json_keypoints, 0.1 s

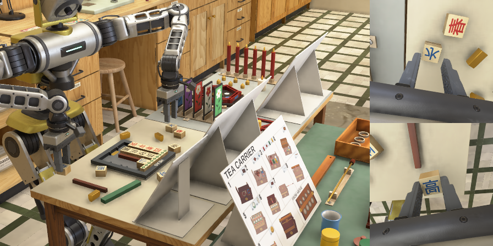R 329 -287 71, 0 0 -100, 24 -97 0, 31. L 356 227 57, 0 0 -100, 3 -100 0, 35. Base. Camera 1509 -1317 879, -53 75 -40, 82 58 0
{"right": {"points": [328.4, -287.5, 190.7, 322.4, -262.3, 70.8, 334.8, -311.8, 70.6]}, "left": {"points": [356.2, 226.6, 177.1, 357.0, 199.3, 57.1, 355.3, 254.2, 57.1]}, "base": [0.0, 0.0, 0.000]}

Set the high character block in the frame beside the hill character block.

{"right": {"points": [350.3, -240.4, 204.3, 345.2, -218.9, 84.4, 354.4, -261.0, 84.2]}, "left": {"points": [356.4, 226.7, 176.9, 357.1, 199.4, 56.9, 355.4, 254.4, 57.0]}, "base": [-0.1, 0.0, 0.000]}
